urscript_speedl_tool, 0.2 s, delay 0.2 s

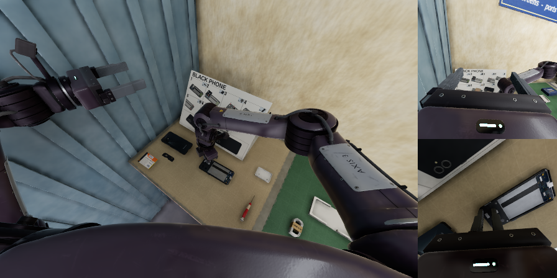R -8 641 345, 0 100 1, 49 0 -87, 17. L -197 210 351, 78 7 63, 63 -7 -77, 110. Base. Head 5 54. Camera 1513, 0 81 59, 100 0 0

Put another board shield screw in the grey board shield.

speedl(in_tool([0.056, 0.037, -0.078, 0.06, 0.05, -0.18]), a=5) # right
rq_move(194) # right
speedl(in_tool([-0.122, 0.080, 0.125, 0.06, -0.43, -0.12]), a=5) # left
rq_move(93) # left
set_base([0.000, 0.000, 0.00])
set_head([0.00, 0.00])
